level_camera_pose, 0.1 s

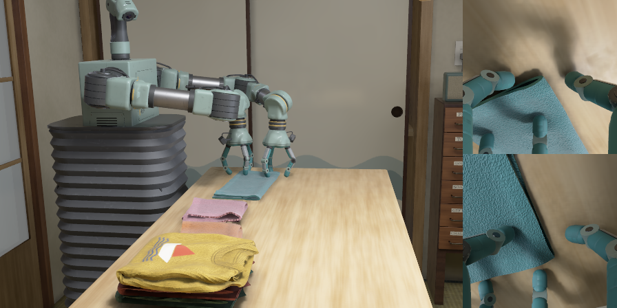R 21 450 1914, 4 99 -10, -37 11 92, 62, tips 0 -39 147, 34 20 147, -34 20 146. L 139 453 1881, -7 99 -8, 97 5 -22, 62, tips 0 39 147, 34 -19 146, -34 -20 147. Base. Camera 1290, -1 20 98, 100 3 0
R505613729504599490463511592062t500500500i500500500m500500500 L535613720493599492597505478062t500500500i500500500m500500500 B500500500

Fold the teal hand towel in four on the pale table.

L535614720493599492597505477063i500499500
